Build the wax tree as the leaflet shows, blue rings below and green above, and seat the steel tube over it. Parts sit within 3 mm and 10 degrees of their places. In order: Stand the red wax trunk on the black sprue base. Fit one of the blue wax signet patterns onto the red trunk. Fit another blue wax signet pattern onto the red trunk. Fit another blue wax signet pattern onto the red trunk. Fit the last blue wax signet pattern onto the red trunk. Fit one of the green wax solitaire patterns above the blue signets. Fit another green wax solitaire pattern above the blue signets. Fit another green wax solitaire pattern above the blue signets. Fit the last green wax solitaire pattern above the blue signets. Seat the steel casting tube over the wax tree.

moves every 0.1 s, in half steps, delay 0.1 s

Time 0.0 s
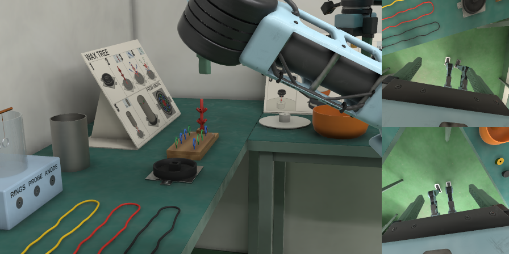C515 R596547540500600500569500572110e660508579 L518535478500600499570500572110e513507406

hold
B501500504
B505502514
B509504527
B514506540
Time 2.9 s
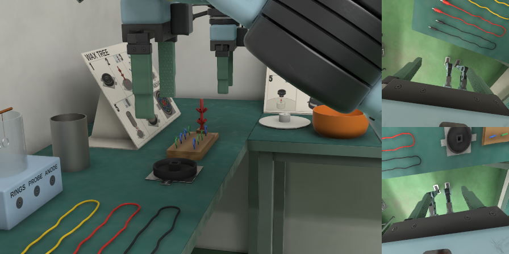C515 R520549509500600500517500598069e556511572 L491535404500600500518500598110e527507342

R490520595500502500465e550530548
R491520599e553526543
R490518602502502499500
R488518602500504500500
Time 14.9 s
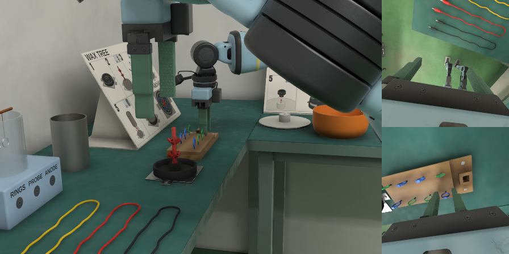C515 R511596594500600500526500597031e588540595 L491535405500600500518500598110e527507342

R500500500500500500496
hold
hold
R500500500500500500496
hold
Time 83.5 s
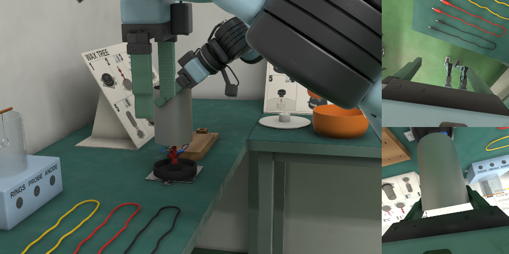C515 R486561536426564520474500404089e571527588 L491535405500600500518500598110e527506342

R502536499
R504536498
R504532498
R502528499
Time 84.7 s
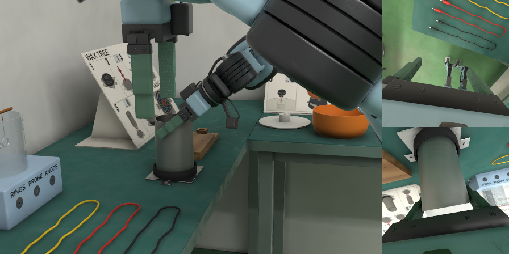C515 R486578536426564520474500404089e569534588 L491535405500600500518500598110e527507342

hold
R500508500499500498521
hold
hold
hold
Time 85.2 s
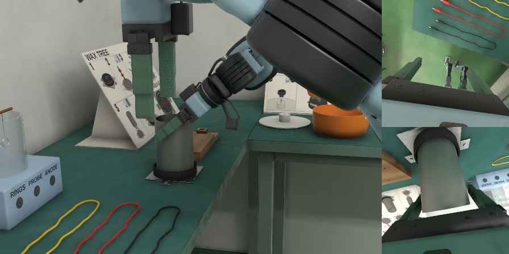C515 R486578536426564520474500404110e569534588 L491535404500600500518500598110e527507342

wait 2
R500496500
R500484500
R501466502
R502446506
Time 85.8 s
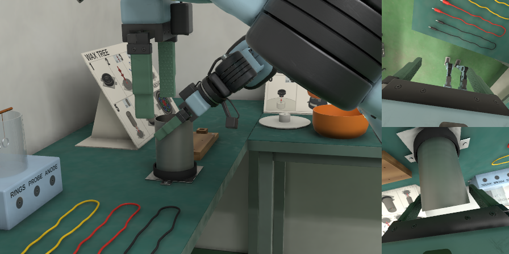C515 R486577536426564520474500404110e569534588 L491535405500600500518500598110e527507342

R508436518
R518440538
R529452559
R537464578
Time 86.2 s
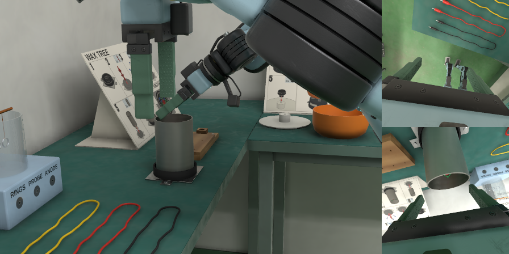C515 R488565540426564520474500404110e575530590 L491535404500600500518500598110e527507342

R541476587
R541482589
R541486587
R541488587
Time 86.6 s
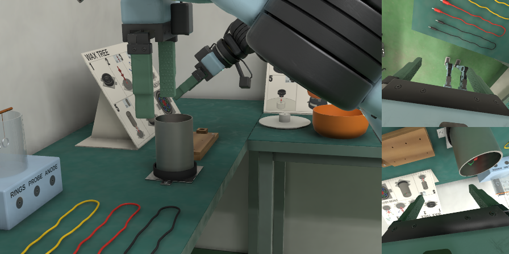C515 R498558561426564520474500403110e600536597 L491535405500600500518500598110e527507342

R534488572
R523492551
R512496528
hold
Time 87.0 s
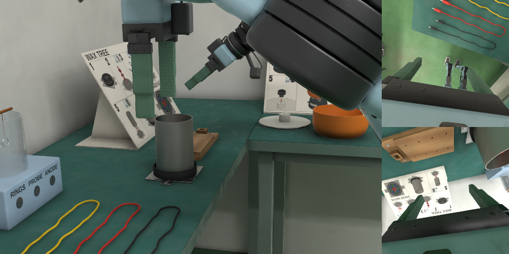C515 R504556574426564520474500403110e611540597 L491535405500600500518500598110e527507342

hold
hold
hold
hold
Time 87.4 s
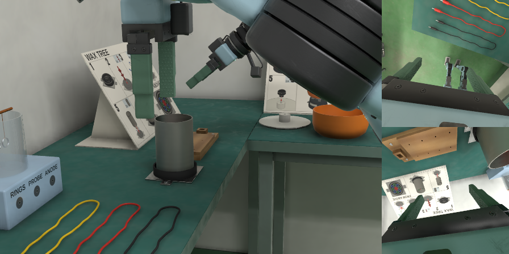C515 R504556575426564520474500404110e611540597 L491535404500600500518500598110e527507342

hold
hold
hold
hold
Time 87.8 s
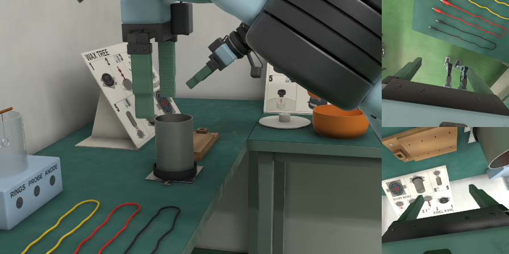C515 R504556575426564520474500404110e611540597 L491535404500600500518500598110e527507342

hold
hold
hold
hold
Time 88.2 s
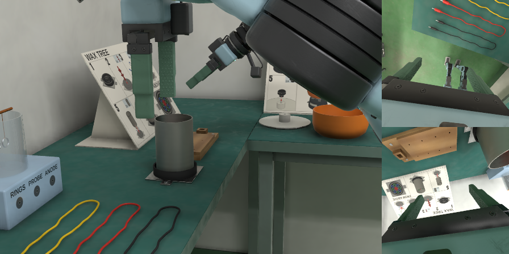C515 R504556575426564520474500404110e611540597 L491535405500600500518500598110e527507342

done
